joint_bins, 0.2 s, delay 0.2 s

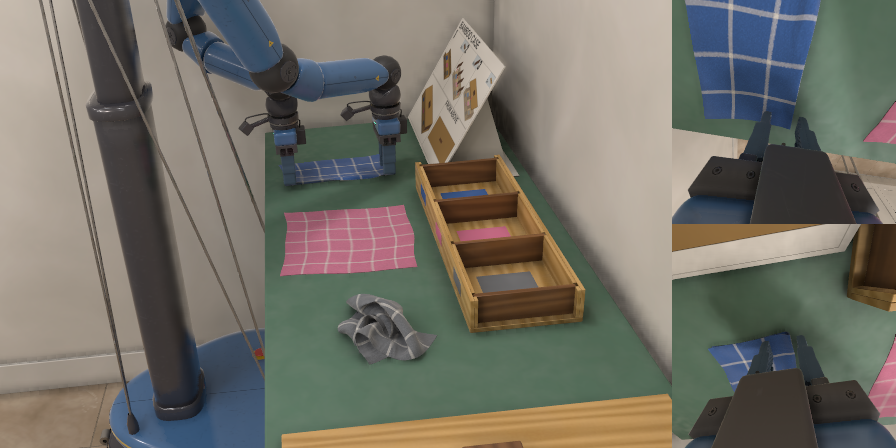R joints -39 21 58 0 -80 36, 445 86 27, 0 0 -100, 5 -100 0, 36. L joints -46 -25 108 0 -83 48, 213 77 27, 0 0 -100, 2 -100 0, 36. Torso joints 805. Base. Camera 257 -1662 825, 3 88 -47, 100 -7 -7

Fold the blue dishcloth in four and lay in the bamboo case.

128 120 142 129 125 101 126 152 123 133 129 131 76 126 128 128 128 128
